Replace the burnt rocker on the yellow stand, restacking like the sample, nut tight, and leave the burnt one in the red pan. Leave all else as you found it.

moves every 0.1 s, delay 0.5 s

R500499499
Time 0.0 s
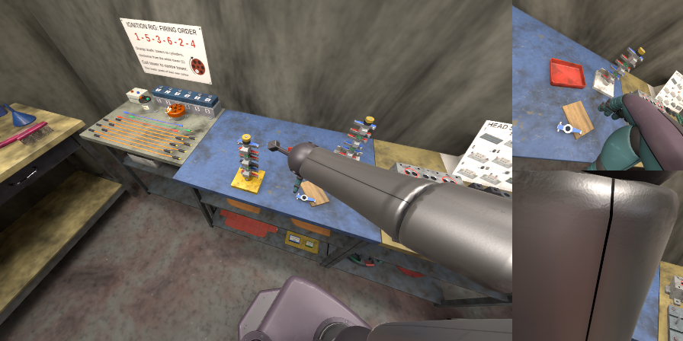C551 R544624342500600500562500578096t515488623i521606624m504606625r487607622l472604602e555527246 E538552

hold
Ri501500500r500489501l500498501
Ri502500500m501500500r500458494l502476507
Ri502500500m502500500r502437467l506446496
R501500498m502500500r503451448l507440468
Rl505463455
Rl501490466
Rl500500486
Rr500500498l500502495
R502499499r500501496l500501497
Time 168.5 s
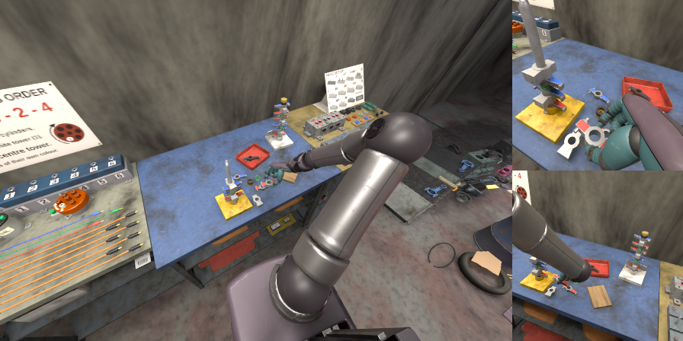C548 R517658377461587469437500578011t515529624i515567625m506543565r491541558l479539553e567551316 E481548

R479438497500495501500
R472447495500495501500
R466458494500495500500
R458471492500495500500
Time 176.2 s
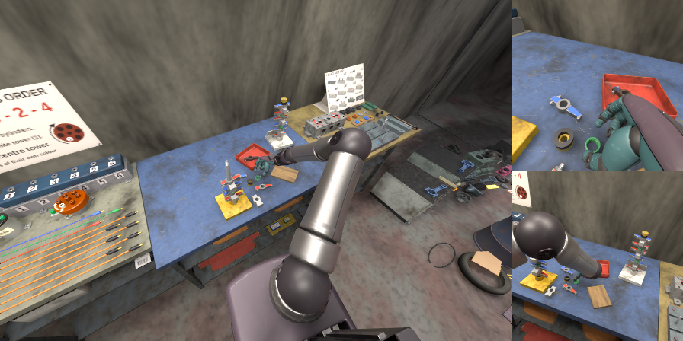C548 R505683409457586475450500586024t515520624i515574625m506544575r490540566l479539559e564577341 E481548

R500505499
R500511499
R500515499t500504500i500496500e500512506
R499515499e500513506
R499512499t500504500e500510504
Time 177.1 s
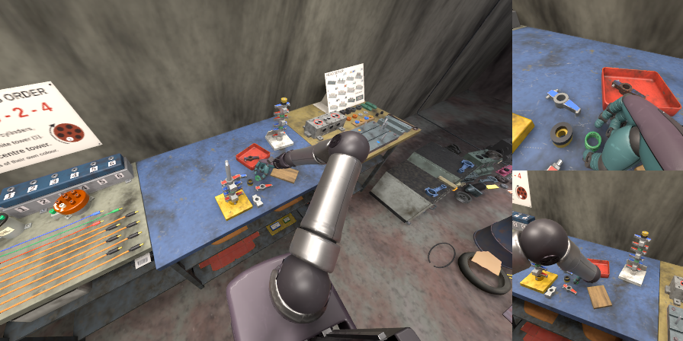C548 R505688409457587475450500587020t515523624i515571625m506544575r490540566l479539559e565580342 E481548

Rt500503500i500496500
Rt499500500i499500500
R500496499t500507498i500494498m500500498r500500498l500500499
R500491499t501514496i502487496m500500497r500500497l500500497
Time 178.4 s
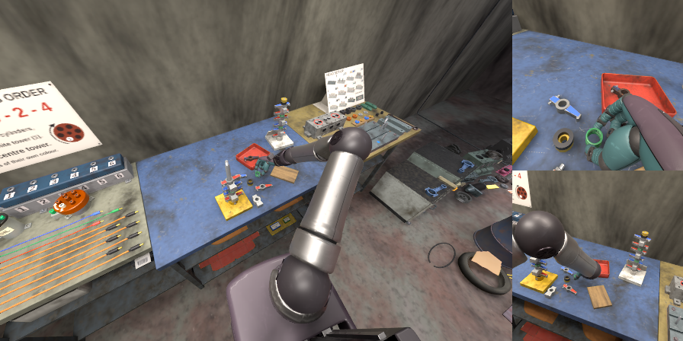C548 R505677408457587475451500587011t515529624i516565625m506544569r490540561l479539555e563572338 E481548

R491428484m500501498r499501498e478459463
R491428484500499501500e479463462
R491429484
R489432483m500500499r500502499l500501500
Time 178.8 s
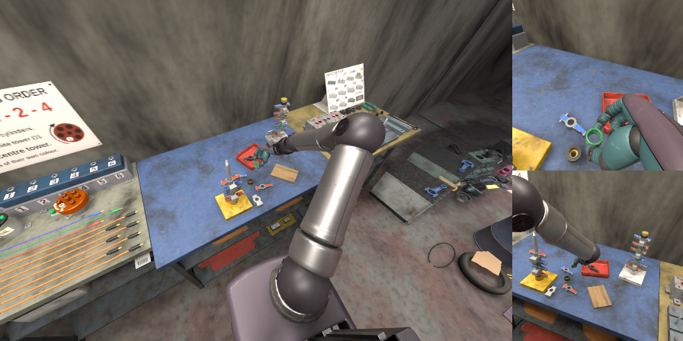C548 R503654405457587475450500587011t515529624i516565625m506544565r491541558l479540553e558556328 E481548

R487438480500499500500
R482448475
R477460470500498500500
R472473464
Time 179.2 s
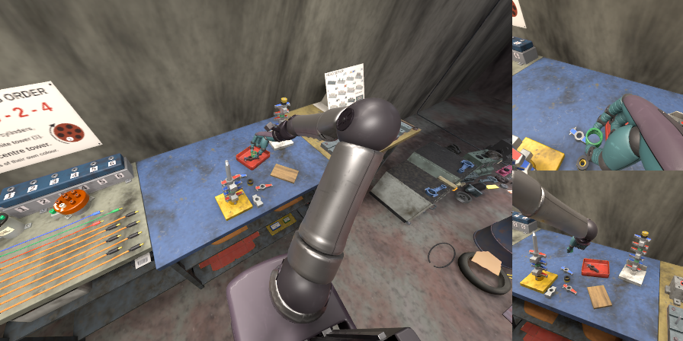C548 R500632400457587475449499586011t515529624i516565625m506545563r490542556l478541551e551543316 E481548

R467485459
R463494454499499500500
R460499452
R464502456499499500500
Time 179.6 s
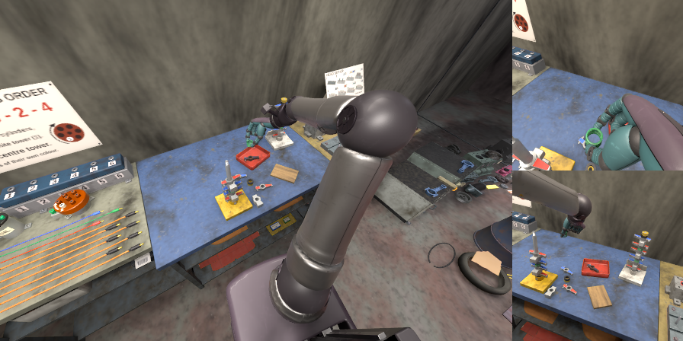C548 R495614393457587475448499586011t515529624i516565625m506545562r490543556l478542551e544535304 E481548

R471502464500499500500
R482502476
R490500487
R497500494
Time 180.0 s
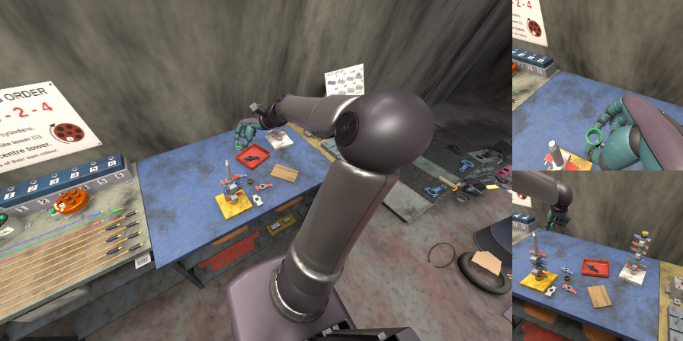C548 R483610380458587474447500585011t515529624i516565625m506545562r490543556l478542551e538530293 E481548

hold
hold
hold
hold
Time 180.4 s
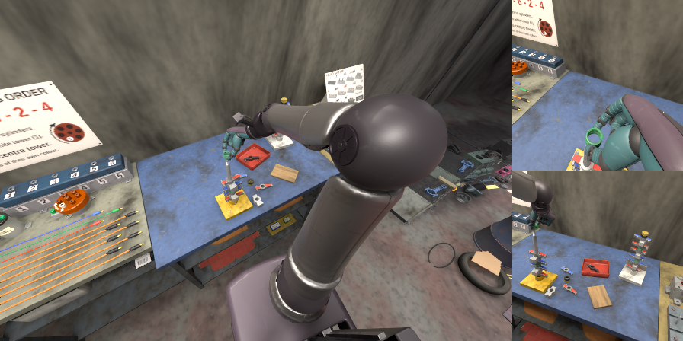C548 R475611371458587474446500584011t515529624i516565625m506545562r490543556l478542551e535528286 E481548

R501501499
R501503499
R501508499
R501512498t503517495
R501519498
R501524499
R501531499
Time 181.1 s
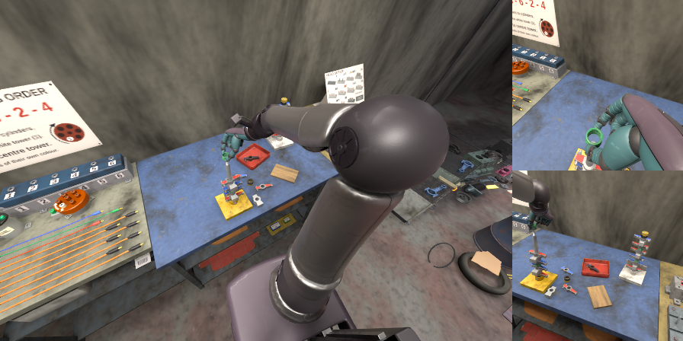C548 R475611370458587473446500584011t515529624i516565625m506545562r490543556l478542551e535528286 E481548

R501536499
R501544499
R501549499
R501546499
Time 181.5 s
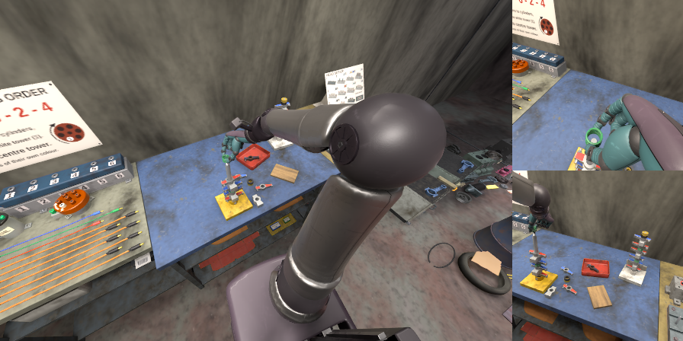C548 R475615370458587473446500584011t516529624i516565625m506545562r490543556l478542551e536529289 E481548

R501539499
R501526499
R501516499t501512497i501488497
R500508498t500504499i500496499
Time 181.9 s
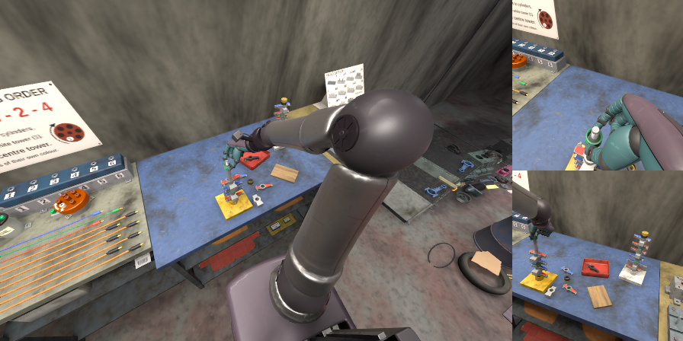C548 R475628370458587473446500584011t516529624i516565625m506545562r490543556l478542551e540532298 E481548

Rt500499500i500501500
Rt500497500i500503500
Rt500496500i500504500
hold
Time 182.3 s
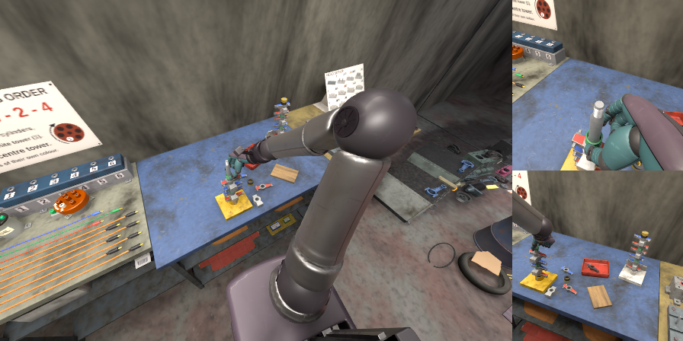C548 R475639370458587473446500584011t516529624i516565625m506545562r490543556l478542551e544535305 E481548

Rt500497500i500501500m500499503r500498502l500499502
Rt500497500i500501500m500499506r500499504l501498503
Rm500500507r500498507l501498505
Rt499498500m500500506l500499503
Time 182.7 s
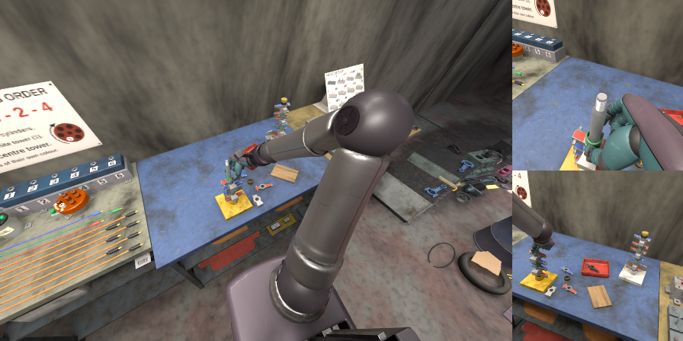C548 R475641370458587473446500584015t516527624i516568625m506545562r490543556l478542551e545536307 E481548

Rm500500505r500500504
Rm500500504r500500502l500500502
Rr500500502
hold
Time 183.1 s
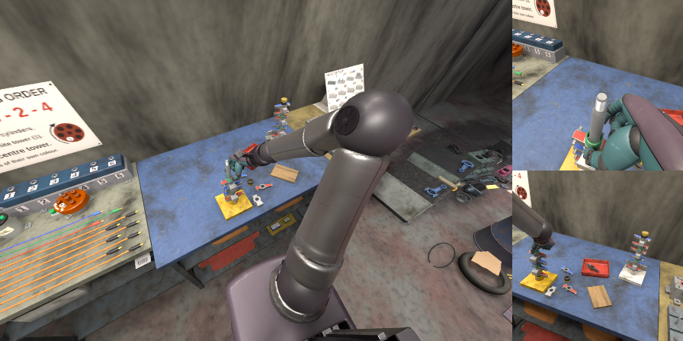C548 R475641370458587473446500584019t516523624i516571625m506544567r490542559l478540553e545536307 E481548

Rr500500502l501500502
R501499499r500499501
R501497499
R502495500
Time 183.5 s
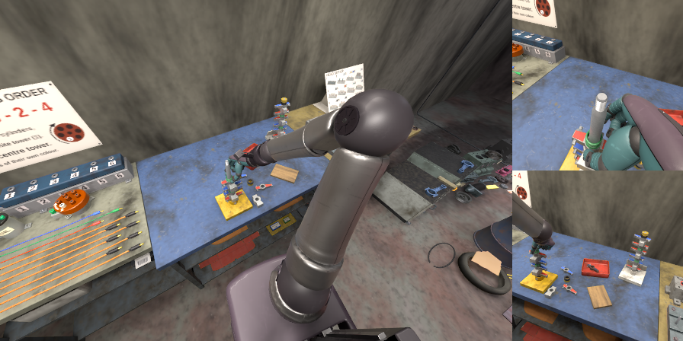C548 R475641370458587473446500584021t515522624i516571625m506544574r490541565l478539558e545536307 E481548

R503491500
R510490505
R522490513
R536492522
R546494529
R549501530t500497500i499504500
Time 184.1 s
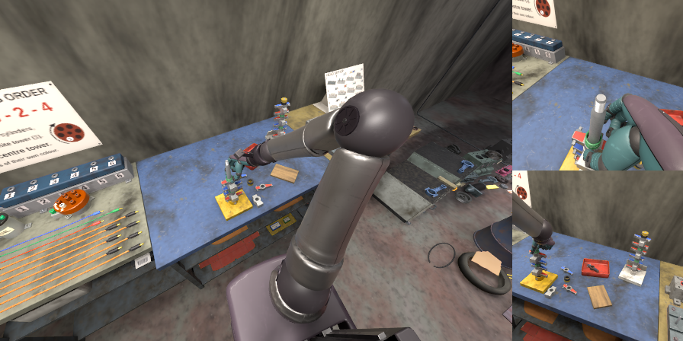C548 R475641370458587473446500584021t515522624i516571625m506544574r490540566l479539559e545536307 E481548

R547511529
R542525526500499500500
R537538523i500501500
R534550521500499500500
